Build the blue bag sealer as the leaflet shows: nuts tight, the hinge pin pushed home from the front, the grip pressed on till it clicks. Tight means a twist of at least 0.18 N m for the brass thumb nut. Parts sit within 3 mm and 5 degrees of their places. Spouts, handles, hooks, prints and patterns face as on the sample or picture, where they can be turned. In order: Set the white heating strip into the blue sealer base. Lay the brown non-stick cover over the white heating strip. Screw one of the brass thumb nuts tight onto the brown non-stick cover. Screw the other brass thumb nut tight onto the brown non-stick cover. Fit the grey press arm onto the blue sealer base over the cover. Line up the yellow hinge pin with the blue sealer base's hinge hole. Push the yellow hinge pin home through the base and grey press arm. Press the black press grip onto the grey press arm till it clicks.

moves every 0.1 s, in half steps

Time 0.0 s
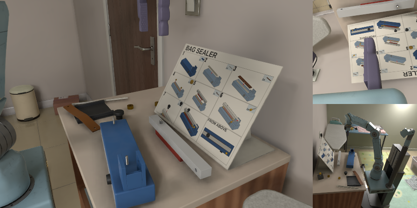C524 R491516379501600500453500588072e412488384

R500500500500500500460
R497504508500496500460
R494510522500490500460
R489518543500482500468
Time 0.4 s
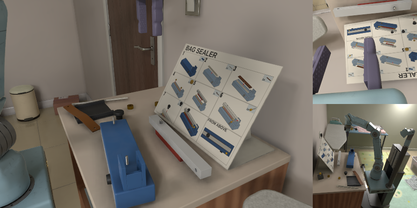C524 R490518383501600500448501586043e411487384

R484528563500470500500
R478536581500458500500
R476540591500450500500
R475542596500442500500
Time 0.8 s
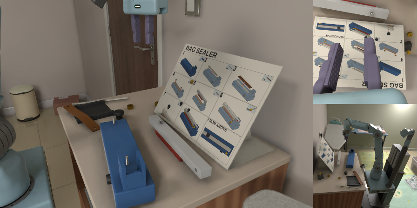C524 R485526401501600500423500564031e406486387

R475544600500436500500
R475544598500434500500
R475542594502432500500
R476540591502432500500
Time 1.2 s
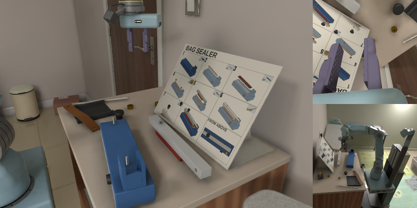C524 R480535422500600500402500518031e404486391

R478542589500432500500
R478542589500432500500
R478542587502432500500
R478542583502432500500
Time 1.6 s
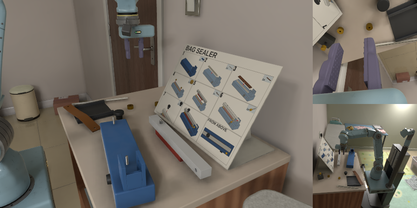C524 R475545441500600500406500466031e407487395

R478544581500432500500
R478546583500432500500
R478550583500432500500
R478552583502434500500
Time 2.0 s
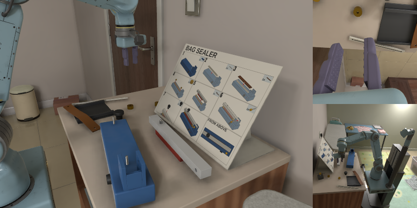C524 R470555459500600500435500424031e414489401

R478556585502432500500
R480560583500432500500
R480566581500434500500
R481574577502438500500
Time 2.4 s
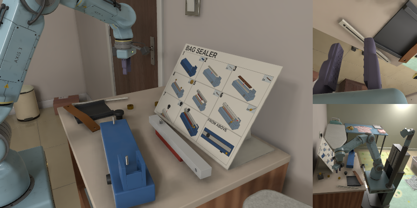C524 R466569478500600500481500402031e423495410

R481582571502440500500
R486584557500448500500
R491584539500456500500
R494570524502468500500
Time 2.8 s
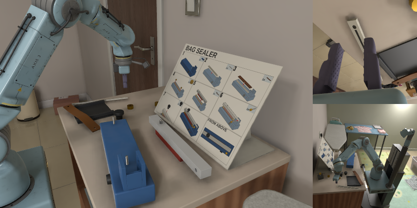C524 R463587489500600500518500402031e433503420

R497548508502480500500
R500526502500488500500
R500510500500496500500
hold
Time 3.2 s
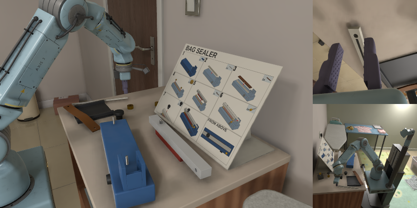C524 R463592490500600500525500403031e435506421

hold
R498502500
R490510499
R480520499
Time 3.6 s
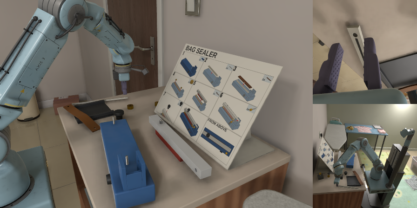C524 R461594489500600500525500403031e435506421

R470530498
R464536497500502500500
R474534500
R488526503
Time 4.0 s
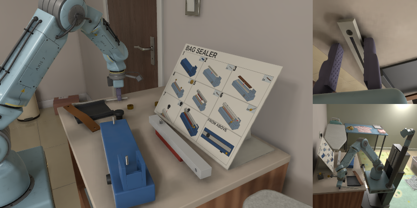C524 R455601489500600500524500403030e435506423

R498514502
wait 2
R500504500
R500500500
R500498502
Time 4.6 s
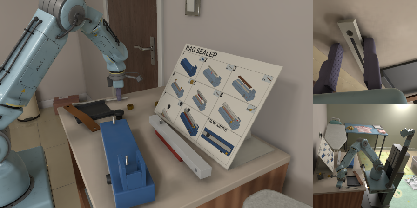C524 R455601489500600500524500403031e435506423

R499498508
R499498508
R497500508
R500500504
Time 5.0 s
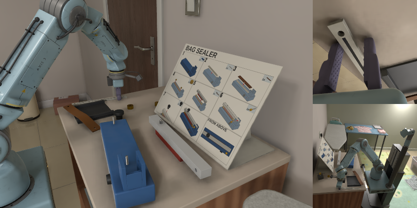C524 R455601491500600500524500403031e435507424

R500500500
hold
R500500498
hold
hold
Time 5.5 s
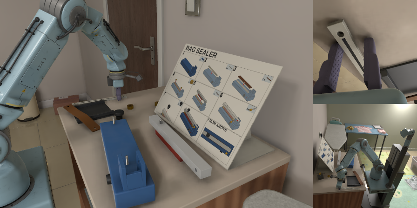C524 R455601491500600500524500403031e435507424

R502500506500494500500
R503500510500488498500
R505500512500488498500
R503500512500488500500
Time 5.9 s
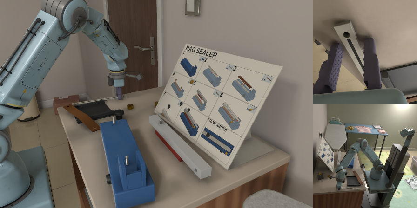C524 R456601492501600500530500405031e435508425

R503500508
hold
hold
hold
R500500500500500500470
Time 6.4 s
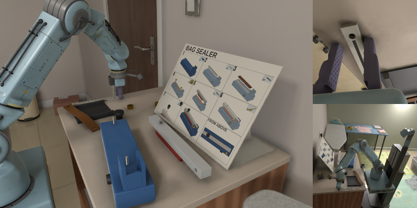C524 R456601494500600500533500406031e436509426

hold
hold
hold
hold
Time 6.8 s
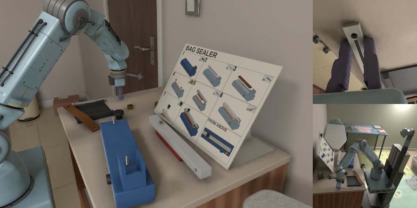C524 R456600494500600500533500406017e436509426

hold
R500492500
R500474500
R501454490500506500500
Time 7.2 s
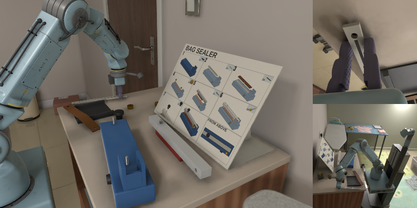C524 R456598494501600500534500406017e435508425

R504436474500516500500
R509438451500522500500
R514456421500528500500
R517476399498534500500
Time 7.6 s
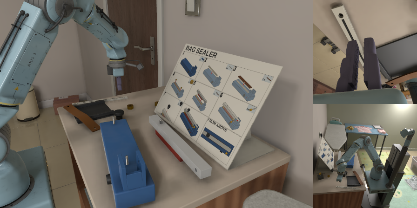C524 R458586483501600500518500402002e429500415

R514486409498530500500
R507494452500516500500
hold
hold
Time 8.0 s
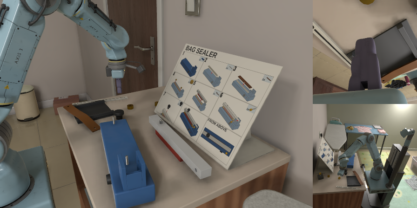C524 R460584471501600500504500400000e424495408

hold
R500500502500500500530
R501504512500498500500
R504506526500492500500
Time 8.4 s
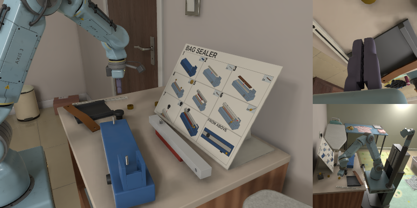C524 R460585472501600500505500400007e425496409

R507512547500484500500
R508518563500478500500
R509522569500476502500
R507522565500476502500
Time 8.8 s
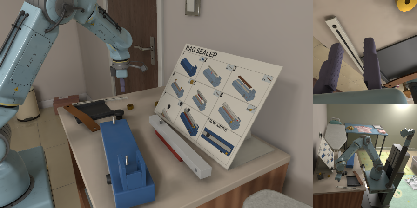C524 R462588484500600500520500402030e432502417

R505522546500482500500
R504520528500490500500
R503510512
R502504504500498500500
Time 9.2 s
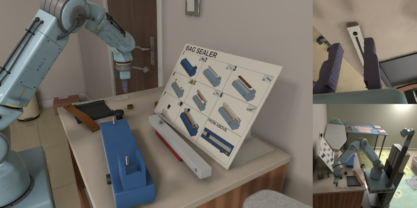C524 R463592491500600500528500404030e436507423

hold
hold
R492508497
R482516497
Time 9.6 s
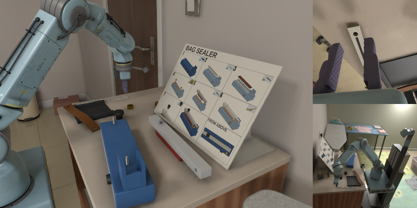C524 R462593491500600500529500404030e436507423

R476526496
R474532496
R482530499502500500500
R492522501
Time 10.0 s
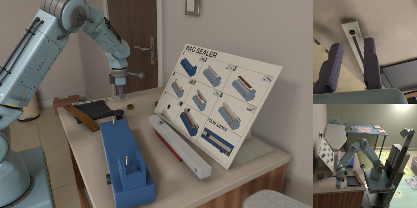C524 R457599491500600500529500404030e435507423

R498512502
hold
hold
hold
R500500500500500500470
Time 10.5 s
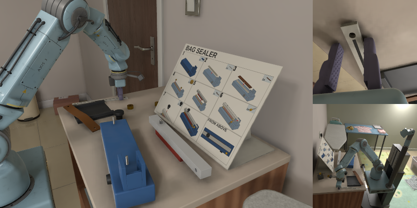C524 R457600491500600500529500404030e436508424

hold
hold
hold
hold
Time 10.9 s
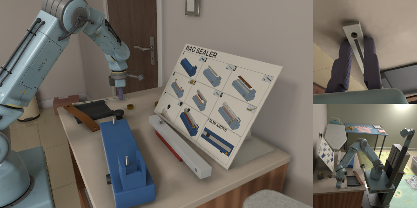C524 R457600491500600500529500404017e436508424

hold
R500490500500502500500
R500474500
R501452492500506500500
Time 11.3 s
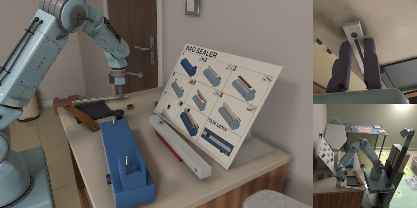C524 R457597491500600501528500404017e435507423

R503430480500514500500
R507426456500524500500
R511442429498528500500
R517464405498532502500
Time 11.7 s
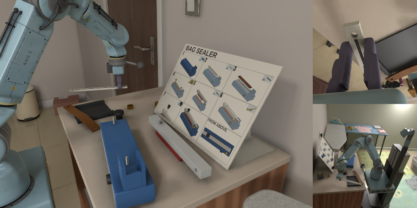C524 R459583479501600500510500400017e428499414

R517480395500534502500
R516490391500538500500
R516492393500540500500
R518490393500540500500
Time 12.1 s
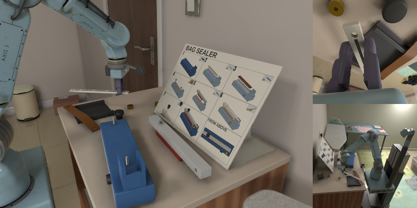C524 R463580455500600501481501402017e418491401

R518490389498542500500
R516490391498542500500
R516492393500542502500
R518492391500544502500
